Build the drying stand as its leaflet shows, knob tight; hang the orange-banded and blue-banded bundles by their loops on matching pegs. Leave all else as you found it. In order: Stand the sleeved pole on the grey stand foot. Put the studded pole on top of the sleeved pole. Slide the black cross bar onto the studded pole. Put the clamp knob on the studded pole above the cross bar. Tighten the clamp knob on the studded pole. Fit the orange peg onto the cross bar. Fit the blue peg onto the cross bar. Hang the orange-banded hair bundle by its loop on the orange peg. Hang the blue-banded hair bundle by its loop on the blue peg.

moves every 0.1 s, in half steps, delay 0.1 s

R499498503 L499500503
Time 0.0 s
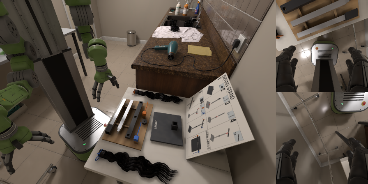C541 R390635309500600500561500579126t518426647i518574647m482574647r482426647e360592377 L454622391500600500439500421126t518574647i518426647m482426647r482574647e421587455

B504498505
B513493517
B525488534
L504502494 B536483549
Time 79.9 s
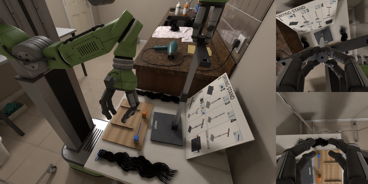C541 R485582316489591459404500527032t518476646i518524647m482524647r482476647e417546349 L551534356501600501437501423007t518512646i518489646m482489646r482513646e490490400

hold
Lt500496499i500506498m500504499r500494499
L497498504500500500500t500497499i500505498m500503499r500496499
hold
L495500503500492500500t500498499i500504499m500502499r500496499
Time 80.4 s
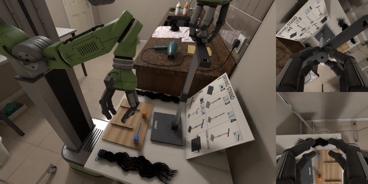C541 R485582316489591459404500527032t518476646i518524647m482524647r482476647e417546349 L552534356501600501418501443008t519512646i518488646m482489646r482513646e490490400

L495500503498454501500t500499500i500501500m500501500r500499500
L497498504497416499500t500501500i500499500m500499500r500501500
L497500504499398498500t500501500r500502500
L497500504499392498500t500502500i500498500m500499500r500503500
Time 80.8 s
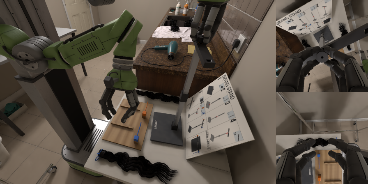C541 R485582316489591459404500527032t518476646i518524647m482524647r482476647e417546349 L551534356501600500441501419009t519513647i518488647m482487647r482513646e491492400

L496500502499392498500t500502500i500497500m500498500r500503500e505512497
L496498502499394498500t500503500i500495500m500497500r500504500e504500498
L496498502497394499500
L497498504497394499500i500497500m500497500e506502499
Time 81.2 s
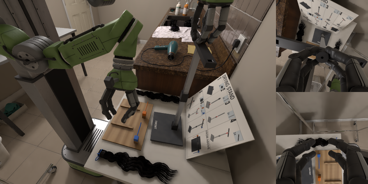C541 R485582316489591459404500527032t518476646i518524647m482524647r482476647e417546349 L551534356501600501519501402015t519516647i518485647m482485647r482516646e491495399

L497498504500394500500t500501500i500498500e504494498
L497498504500394500500m500498500e504496498
L497500504499394498500e502498499
L497498504499394498500t500501500e502500499
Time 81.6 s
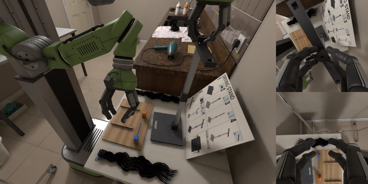C541 R485582316489591459404500527032t518476646i518524647m482524647r482476647e417546349 L551534356501600501584500446019t519518647i518482647m482483647r482518646e491495399

L495498503499392498500e502500499
L495498503499392498500e502498499
L496498502499394498500e504498498
L497498504499394498500e504496498
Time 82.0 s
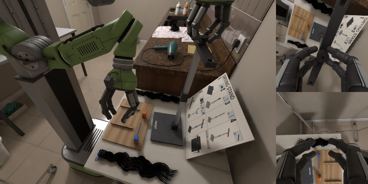C541 R485582316489591459404500527032t518476646i518524647m482524647r482476647e417545349 L551534356501600501597498524020t519518647i518482647m482482647r482518646e491495399

L497498504497394499500e504498500
L497500504497394499500e506502499
L497500504499392498500e505500497
L497498504499392498500e504498498
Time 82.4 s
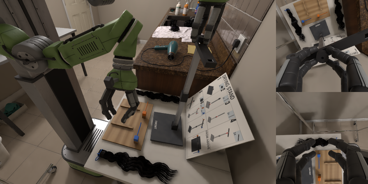C541 R485582316489591459404500527032t518476646i518524647m482524647r482476647e417546349 L551534356501600501549498587020t519518647i518482647m482482647r482518646e491495399

L496498502499394498500e504498498
L496498502497394499500e504498500
L496498502497392499500e504498500
L496498505499392498500e504498500
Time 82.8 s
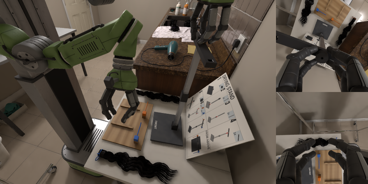C541 R485582316489591459404500527032t518476646i518524647m482524647r482476647e417545349 L551534356501600502471499596021t519518647i518482647m482482647r482518646e491495399

L497498504499394498500e503496501
L497498504499394498500e504500500
L497498504499392498500e504504500
L497498504499394498500
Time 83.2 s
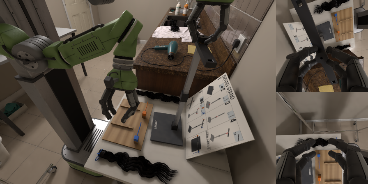C541 R485582316489591459404500527032t518476646i518524647m482524647r482476647e417545349 L551534356500600502410500544021t519518647i518482647m482482647r482518646e492495399

L497498504499394498500
L497498504497400499500
L496500505499438498500
hold
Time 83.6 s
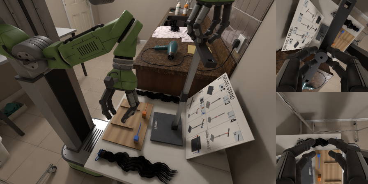C541 R485582316489591459404500527032t518476646i518524647m482524647r482476647e417546349 L552534356500600501406500467021t519518647i518482647m482482647r482518646e493498398

L495498503500498500500
hold
Lt500497500i500503500m500503500r500498500
Lt500495500i500505500m500505500r500496500
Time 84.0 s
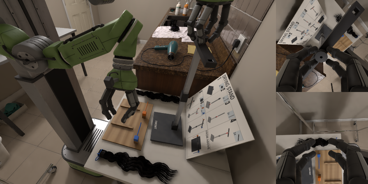C541 R485582316489591459404500527032t518476646i518524647m482524647r482476647e417546349 L551534356500600501409501458020t519518647i518482647m482482647r482518646e493498398

Lm500505500r500496500
Lt500495500i500505500m500505500r500496500
Lt500495500i500505500m500505500r500496500
Lt500495500i500502500m500506500r500495500
Lt500498499i500504498m500504498r500497499
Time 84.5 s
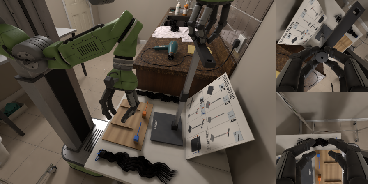C541 R485582316489591459404500527032t518476646i518524647m482524647r482476647e417546349 L551534356500600501409501458009t519512647i518487647m482487648r482514647e493498398

Lt500495497i500509496m500509496r500493497
L497500504500508500500
Re504502500 L497498504500544500500t499497498i500505498m500505498r500496498e499488503
L497498504500584500500
L496498502498604501500r500496498
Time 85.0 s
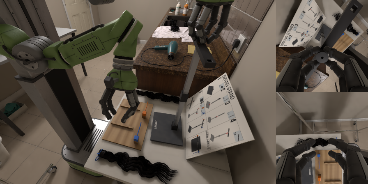C541 R485582316489591459404500527032t518476646i518524647m482524647r482476647e417546349 L551534356500600501404501472006t519511646i518489646m482490646r482512646e492497398

L495496503499608503500t500497499i500505498m500504498r500495498
L496496505501606502500t500496499m500505498r500494498
L497496504501606502500i500506498
L496496502501606502500
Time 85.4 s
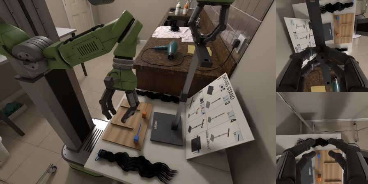C541 R485582316489591459404500527032t518476646i518524647m482524647r482476647e417546349 L551534356500600501413499549006t519511646i518489646m482490646r482513646e491493399

L497496504500606500500r500494498e500494500
L497498504498606501500e502504499
L496498505501606502500e504500498
L495496503501608502500
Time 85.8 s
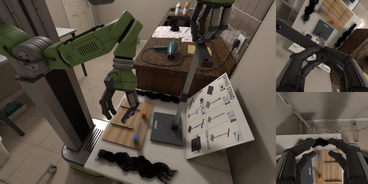C541 R485582316489591459404500527032t518476646i518524647m482524647r482476647e418546349 L552534356500600501476499597006t519511646i518489646m482490646r482512646e491491400

L496496502501608502500e504496498
L497498504501606502500e504502498
L497498504501606502500e504502498
L495498503501608502500e502500499
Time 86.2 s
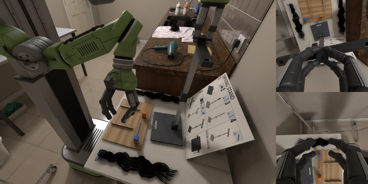C541 R485582316489591459404500527032t518476646i518524647m482524647r482476647e418546349 L552534356500600502554498584006t519511646i518489646m482490646r482512646e491491399

L495498503501606502500e502500499
L496498505501606502500e502502499
L497498504500608500500e502500499
L497498504500608500500e500498500
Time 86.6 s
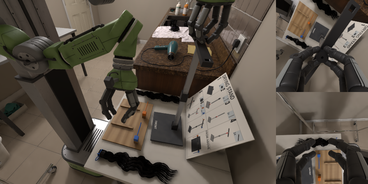C541 R485582316489591459404500527032t518476646i518524647m482524647r482476647e418546349 L551534356500600502598499519006t519511646i518489646m482490646r482512646e491491399

L495498503501608502500e502500499
L496496502501606502500e504500498
L497496504501606502500e504500500
L497498504501608502500e503500501
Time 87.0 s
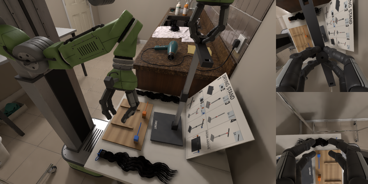C541 R485582316489591459404500527032t518476646i518524647m482524647r482476647e418546349 L551534356501600502581500442006t519511646i518489646m482490646r482512646e491491399

L497498504501606502500e503500501
L495496503499606503500e503500501
L495496503498608501500
L497496504500608500500e501496502
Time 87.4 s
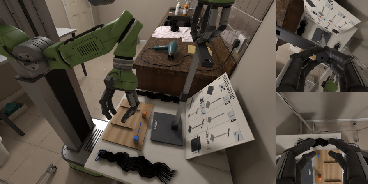C541 R485582316489591459404500527032t518476646i518524647m482524647r482476647e418546349 L551534356500600502513502401006t519511646i518489646m482490646r482512646e491491399

L497496504501608502500e504500498
L496496502501606502500
L497496504500598500500e501488502
L496498505498562501500
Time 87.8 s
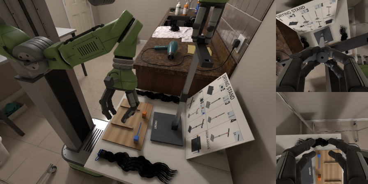C541 R485582316489591459404500527032t518476646i518524647m482524647r482476647e418546349 L552534356501600501437501422006t519511646i518489646m482490646r482512646e490490400

L496498505500522500500
hold
hold
L497498504500454500500i500505498m500503498r500496498
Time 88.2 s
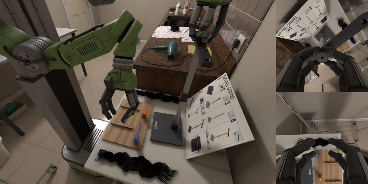C541 R485582316489591459404500527032t518476646i518524647m482524647r482476647e418546349 L551534356501600501418501443006t519511646i518489646m482490646r482512646e490490400

L497498504499410498500t500499500i500502500m500501500r500499500
L497498504499394498500t500501500i500499500m500499500r500501500
L496498502497392499500i500498500m500499500r500502500
L495498503499394498500t500502500i500498500m500499500r500502500
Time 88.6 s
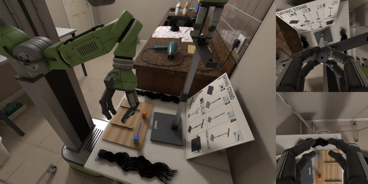C541 R485582316489591459404500527032t518476646i518524647m482524647r482476647e418546349 L552534356501600501459501409007t519511647i518488647m482489646r482512646e491493399

L496498505499394498500t500503500i500497500m500498500r500503500e504502498
L497498504499394498500t500506500i500494500m500494500r500506500
L497498504499394498500t499506500i500494500m500494500r500507501e505500497
L496500502499392498500t499504500i500496500r500504501e504496498
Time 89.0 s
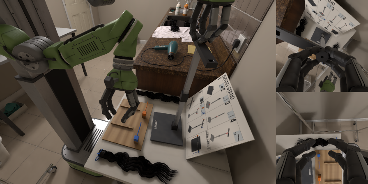C541 R485582316489591459404500527032t518476646i518524647m482524647r482476647e418546349 L552534356501600501538500408014t519515647i518485647m482486647r482515646e491495399

L496498502499392498500t499501500r500501500e504496498
L496500505499394498500r500499500e504498498
L497498504497394499500e504500500
L496498502497394499500e505498497
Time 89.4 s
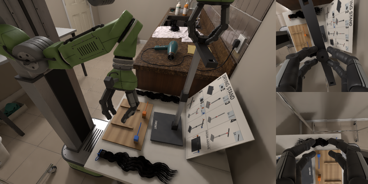C541 R485582316489591459404500527032t518476646i518524647m482524647r482476647e418546349 L551534356501600501593499464022t518519647i518481647m482482647r482519646e491495399

L497498504499392498500e504498498
L496498505499392498500e504498498
L495500503499394498500e504498498
L496500502499394498500e505498497
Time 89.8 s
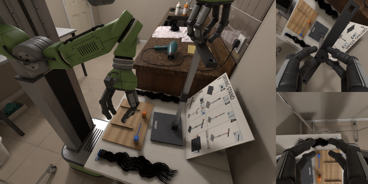C541 R485582316489591459404500527032t518476646i518524647m482524647r482476647e418546349 L551534356501600501590498544021t518519647i518481647m482482647r482518646e491495399

L497498504499394498500e506496499
L497498504497394499500e506498499
L497498504497392499500e506500499
L497498504499392498500e505500497
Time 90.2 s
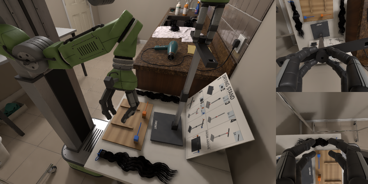C541 R485582316489591459404500527032t518476646i518524647m482524647r482476647e418546349 L551534356501600502530498595021t518519647i518481647m482482647r482518646e491495399

L497496504499394498500e504498498
L496498502499394498500e504498500
L496498502499392498500e503498501
L496498505499392498500e503500501
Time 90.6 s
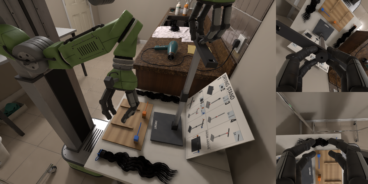C541 R485582316489591459404500527032t518476646i518524647m482524647r482476647e418546349 L552534356501600502451499587021t518519647i518481647m482482647r482518646e492495399

L496498505497394499500e503500501
L497500504497394499500e504504500
L497498504499394498500
L497498504499394498500
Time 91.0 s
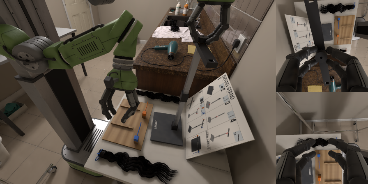C541 R485582316489591459404501527032t518476646i518524647m482524647r482476647e418546349 L551534356500600501403500525021t518519647i518481647m482482647r482518646e492495399

L496498502499400498500
L497500504499438498500
L496498502499480498500
hold
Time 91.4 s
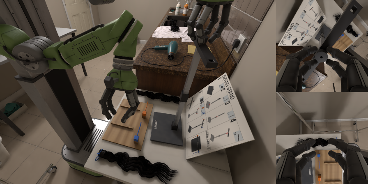C541 R485582316489591459404500527032t518476646i518524647m482524647r482476647e418546349 L552534356500600501409501459021t518519647i518481647m482482647r482518646e493499398

L496498505500500500500
hold
Lt500497500i500503500m500503500r500497500
Lt500495500i500505500m500505500r500495500
Lt500495500
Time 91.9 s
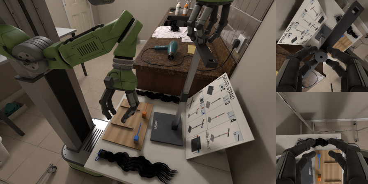C541 R485582316489591459404500527032t518476646i518524647m482524647r482476647e418546349 L551534356500600501410501457020t518518647i518481647m482482647r482518646e493499398

Lt500495500i500505500m500505500r500495500
Lt500495500i500505500m500505500r500495500
Lt500495500i500505500m500505500r500495500
Lt500494500i500500499m500506500r500500499
Lt500494499i500500499m500507499r500500499
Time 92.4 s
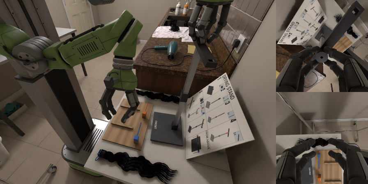C541 R485582316489591459404500527032t518476646i518524647m482524647r482476647e418546349 L551534356501600501409501458008t518511647i518487647m482487648r482512647e493499398

Lt500493499m500508499
Lt500496498i500503499m500505498r500497499
Lt500493496i500509497m500510495r500492497
Lm500511495
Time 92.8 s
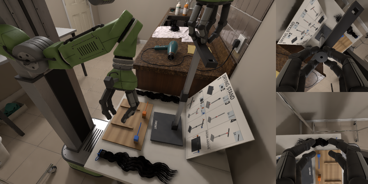C541 R485582316489591459404500527032t518476646i518524647m482524647r482476647e418546349 L551534356501600501409501458007t519509648i518486647m482488648r482512646e493499398

L497498504500508500500t499493497i500509497r500493498
L497498504500544500500
L495498503500580500500
Re504502500 L495498503500596500500e496476505
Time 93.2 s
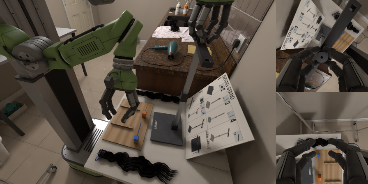C541 R485582316489591459404500527032t518476646i518524647m482524647r482476647e418546349 L552534356501600501402501479005t519509647i518488646m482490647r482511646e493498398

L497498504501600502500
L497498504501602502500
L497498504500602500500
L497498504500600500500
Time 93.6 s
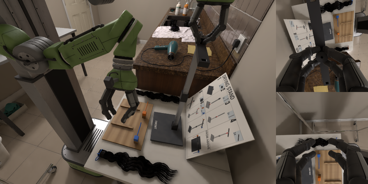C541 R485582316489591459404500527032t518476646i518524647m482524647r482476647e418546349 L551534356500600501415500553005t519509647i518488646m482490647r482511646e491493399

L496498505500600500500e500496500
Re504490500 L495498503501600502500
L497498504501600502500e504498498
L497498504500602500500e504506498
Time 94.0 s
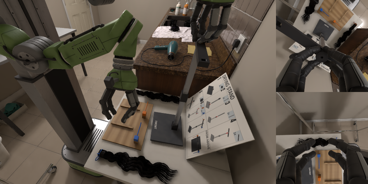C541 R485582316489591459404500527032t518476646i518524647m482524647r482476647e418546349 L551534356500600501476499597005t519509647i518488646m482490647r482511646e490491400

L497498504500602500500e502502499
L497498504501602502500e502496499
L497498504501600502500
L497498504500600500500e502498499
